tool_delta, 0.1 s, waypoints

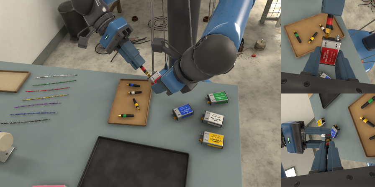R -55 383 427, 58 62 -54, -58 77 26, 7. L 5 434 385, -45 79 43, 69 0 73, 34. Camera 542, -10 77 63, 99 12 0

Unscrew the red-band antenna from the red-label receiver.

R500500500500500496493 L499501500501500500466
